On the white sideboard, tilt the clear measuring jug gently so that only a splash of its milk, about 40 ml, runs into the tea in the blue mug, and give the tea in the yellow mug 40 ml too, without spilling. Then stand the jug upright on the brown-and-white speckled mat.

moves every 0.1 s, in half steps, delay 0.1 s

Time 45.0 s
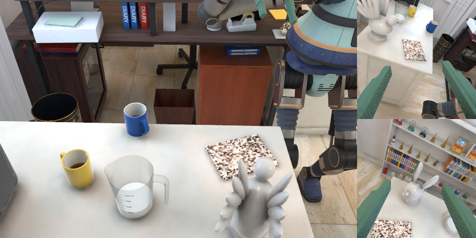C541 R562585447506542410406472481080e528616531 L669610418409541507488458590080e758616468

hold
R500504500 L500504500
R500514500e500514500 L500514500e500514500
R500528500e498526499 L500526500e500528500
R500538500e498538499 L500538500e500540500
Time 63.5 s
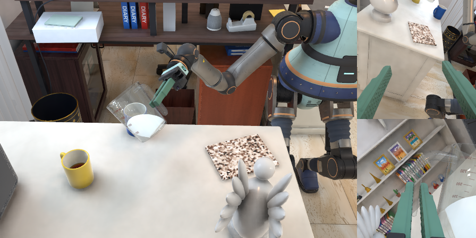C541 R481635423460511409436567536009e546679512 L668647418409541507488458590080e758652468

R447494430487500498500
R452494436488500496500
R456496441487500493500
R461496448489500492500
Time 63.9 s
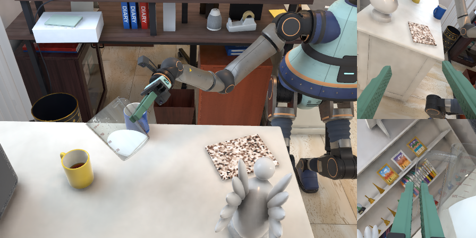C541 R470634408461503408437572529009e542671502 L668647417409541507488458590080e758652468

R466498451488500489500
R469498458489498487500
R473500466492498487500
R480498476494500488500
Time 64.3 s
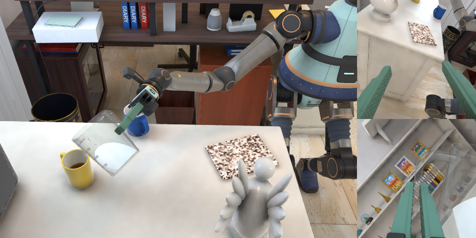C541 R462634398462499407443579522009e540661493 L668647417409541507488458590080e758652468

R486498485494500491500
R490500490496498492500
R492500497496498495500
R496498499498500496500
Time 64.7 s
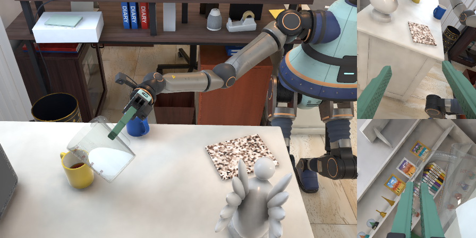C541 R459635395463498407449584519009e539655489 L668647417409541507488458590080e758652468

hold
hold
hold
R500498500499500502500
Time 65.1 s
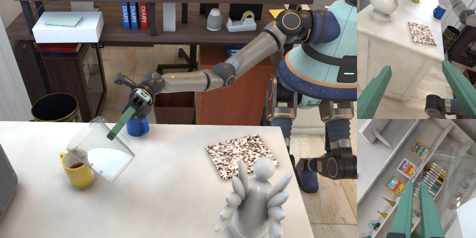C541 R458635395463498407451585518009e539654489 L668647417409541507488458590080e758652468

hold
hold
hold
hold
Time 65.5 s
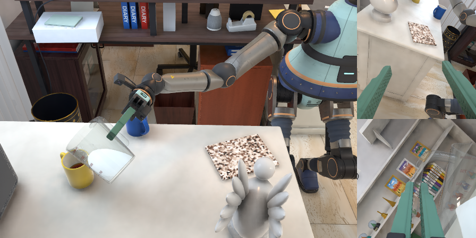C541 R458635395463498407450585518009e539654489 L668647418409541507488458590080e758652468

hold
hold
hold
hold
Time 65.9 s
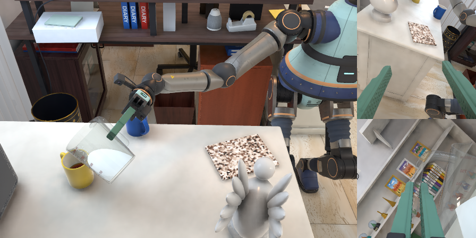C541 R458635395463498407450585518009e539654488 L668647418409541507488458590080e758652468

hold
hold
R499498502498500499500
R498496503498500496500
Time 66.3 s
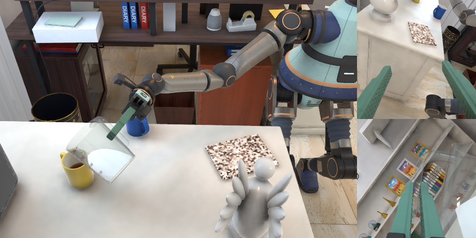C541 R458635395463498407450585518009e539654488 L668647418409541507488458590080e758652468

R495496504496498495500
R493496507496498495500
R491498509496500492500
R491498509496500492500
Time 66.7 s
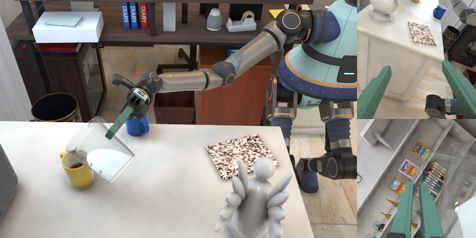C541 R457634396464497407454588515009e538653488 L668647417409541507488458590080e758652468

R491498506496498492500
R490496507496498492500
R490496507496500492500
R494498505495500494500
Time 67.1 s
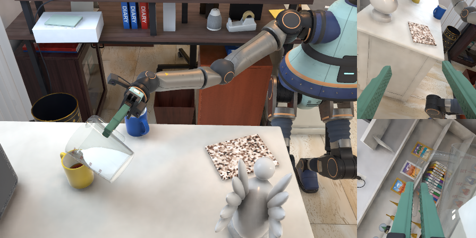C541 R455634398464497407460591512009e537651489 L668647418409541507488458590080e758652468

R495500504496500495500
R495498504498500496500
hold
R499498502
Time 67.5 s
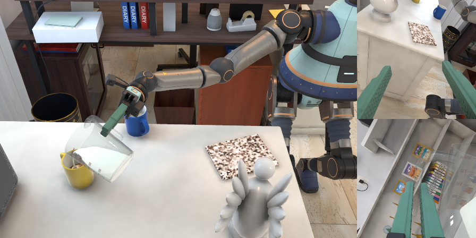C541 R453634399464496407464593510009e537650489 L668647417409541507488458590080e758652468

hold
hold
hold
hold
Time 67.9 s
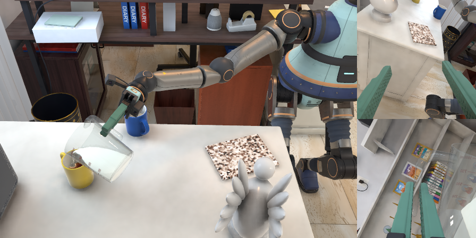C541 R453634399464496407464593510009e536649489 L668647418409541507488458590080e758652468

hold
hold
hold
hold
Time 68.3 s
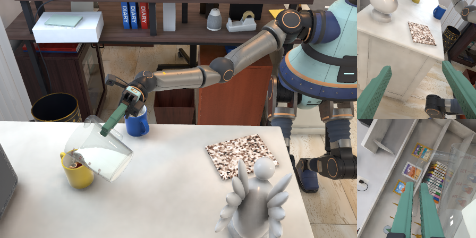C541 R453634399464496407464593510009e536649489 L668647418409541507488458590080e758652468

hold
hold
hold
hold
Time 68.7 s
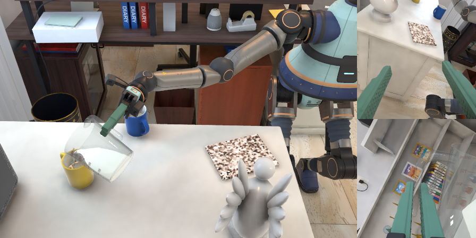C541 R453634399464496407464593510009e536649489 L668647418409541507488458590080e758652468

hold
hold
hold
hold
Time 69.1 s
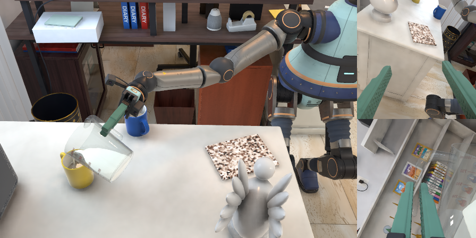C541 R453634399464496407464593510009e536649489 L668647418409541507488458590080e758652468

hold
hold
hold
R507496497502500504500
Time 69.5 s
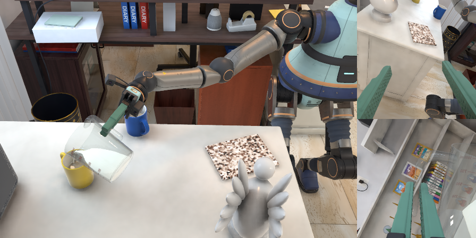C541 R453634399464496407464593510009e536649489 L668647418409541507488458590080e758652468

R512496494505500511500
R518496488507502517500
R523496485509502521500
R527496483513504527500e513524495
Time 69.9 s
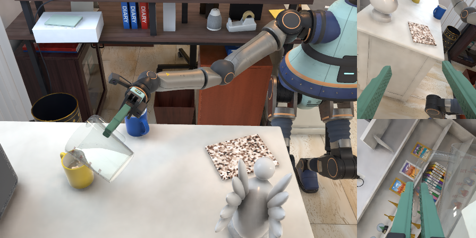C541 R456634397463497407456588515009e537651489 L668647418409541507488458590080e758652468

R527498483515504530500
R529502484516502533500
R533506489517500532500
R544510500518496530500
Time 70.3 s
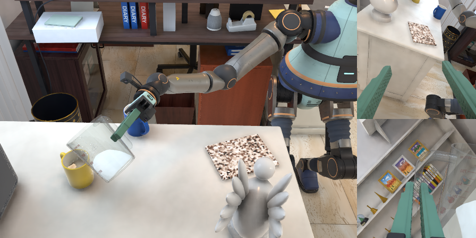C541 R462635393462500408438574526009e540656489 L668647418409541507488458590080e758652468

R556512511518492530500
R569516524518488530500
R579518534518484530500e508552555
R587518543516480526500
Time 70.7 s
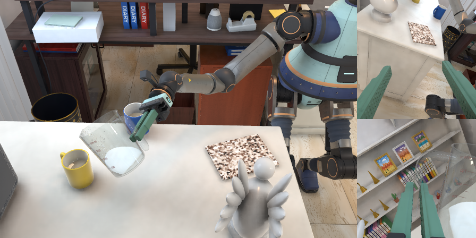C541 R475638396466506406423555531009e541665496 L668647417409541507488458590080e758652468

R593520549516478526500
R594520550513478524500
R596520551511476523500
R592518554506476522500
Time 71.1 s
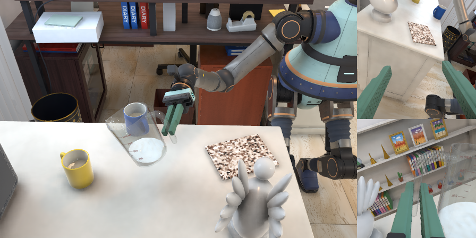C541 R495643406479512403410537524009e543675510 L668647418409541507488458590080e758652468

R592518554505476521500
R592520554503476520500e529532555
R592522554502474518500e533532553
R592522554500474517500e535528554
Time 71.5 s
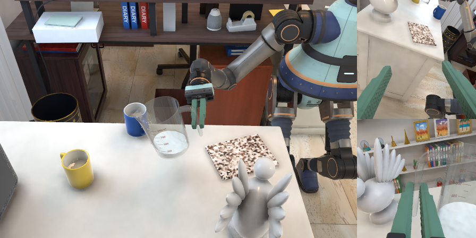C541 R516648418494514401403523509009e548683523 L668647418409541507488458590080e758652468

R593522552499474519500e538524554
R596524551499474519500
R593526549498474516500
R592528546497474515500
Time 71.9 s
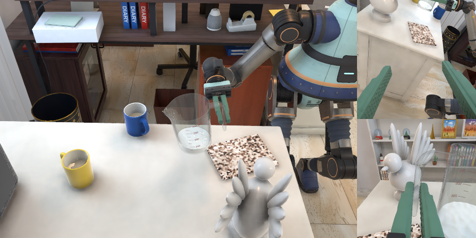C541 R536654428510514402401511491009e557688535 L668647418409541507488458590080e758652468

R589528544495474514500
R584528538496476512500
R576530532497478510500
R569532527497480510500
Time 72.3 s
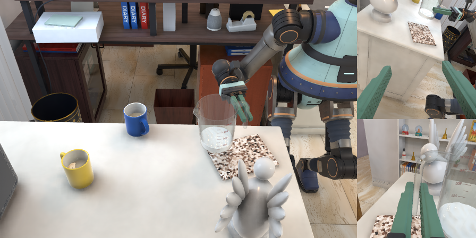C541 R555660437526513404404502474009e567692545 L668647418409541507488458590080e758652468

R563534523496482509500
R553534516495486507500
R543534511497488505500
R533534509499490504500
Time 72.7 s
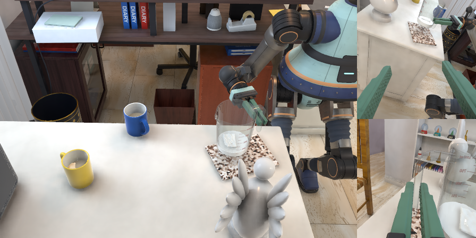C541 R567667441537512408407496462009e576693551 L669647418409541507488458590080e758652468

R524534505499494504500
R516530502500496503500
R509528501
R504520501
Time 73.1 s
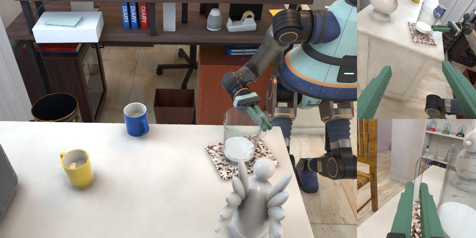C541 R572674442541513410409495458009e580693553 L669647418409541507488458590080e758652468

R500512500499500502500
R500506500
hold
R500498500
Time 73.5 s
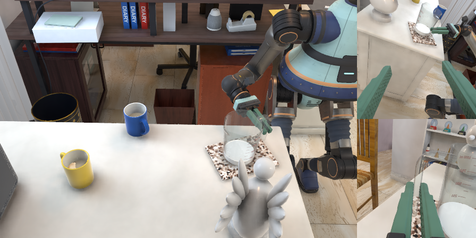C541 R572677442541513410409495458009e582694554 L669647418409541507488458590080e758652468

hold
hold
hold
R500498500498500503500
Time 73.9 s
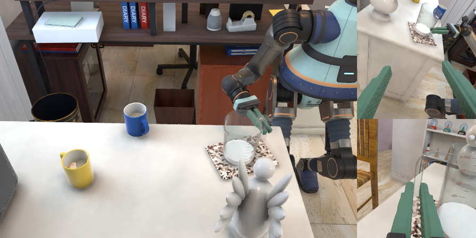C541 R572677442541513410409495458009e582694554 L669647418409541507488458590080e758652468

R500500500
R500502500
R500506500e510504497
R500506500
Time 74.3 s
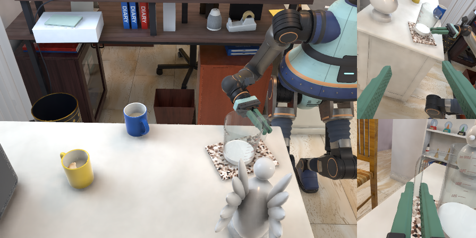C541 R572678442541513410409494458009e582694554 L669647418409541507488458590080e758652468

R500498500
hold
hold
hold
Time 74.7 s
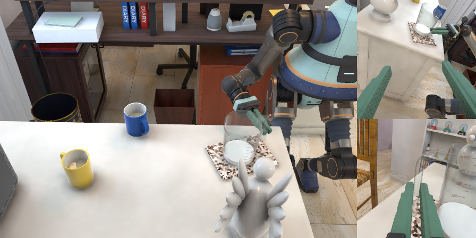C541 R572678442541513410409494458009e583694553 L668647418409541507488458590080e758652468

hold
hold
R500500500500500500523
hold
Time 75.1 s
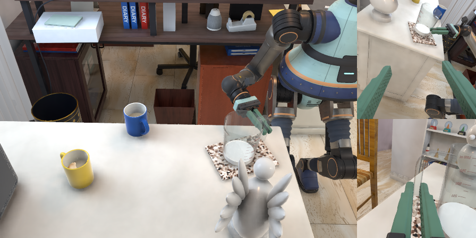C541 R572678442541513410409494458010e583694553 L669647418409541507488458590080e758652468

hold
hold
R499500502
R495498514
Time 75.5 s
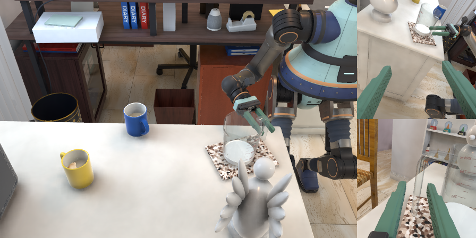C541 R572678442541513410409494458032e583694553 L669647418409541507488458590080e758652468

R486494530
R477482550
R468470566500500500528
R469462567
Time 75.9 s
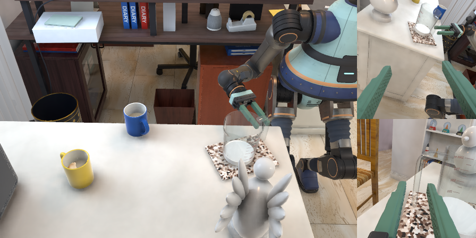C541 R569675450541513410409494458032e583692558 L669647418409541507488458590080e758652468

R473458559500500500540
R481464540498500499535
R487474525
R493486513
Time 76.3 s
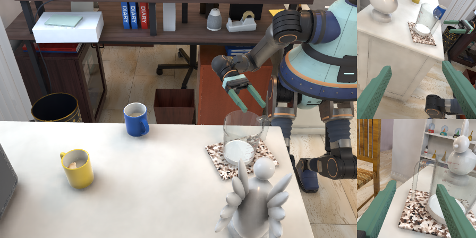C541 R564667461540513409409494459067e582688565 L669647418409541507488458590080e758652468

hold
hold
hold
hold
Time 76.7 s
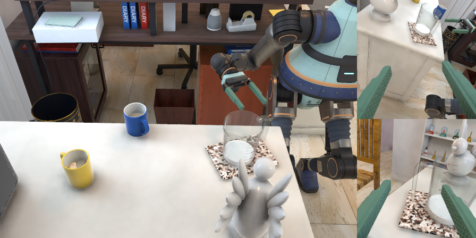C541 R563666462541513410409494458080e582687565 L669647418409541507488458590080e758652468

R500498500
hold
hold
hold
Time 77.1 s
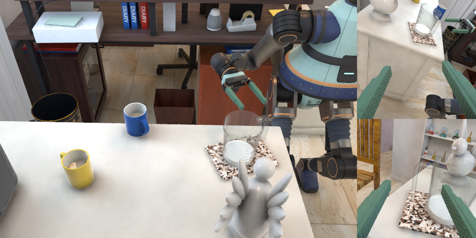C541 R563666462541513409409494458080e582687565 L669647418409541507488458590080e758652468

hold
hold
hold
hold
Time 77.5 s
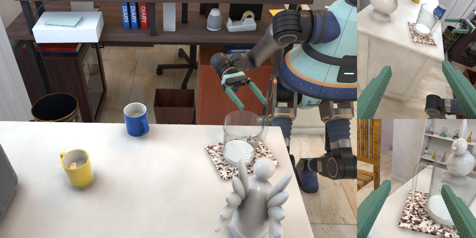C541 R563666462541513410409494458080e582687565 L669647418409541507488458590080e758652468

hold
hold
hold
hold
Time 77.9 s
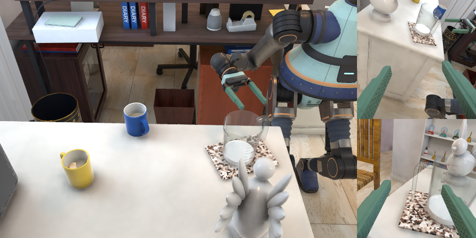C541 R563666462541513410409494458080e582687565 L669647418409541507488458590080e758652468

done
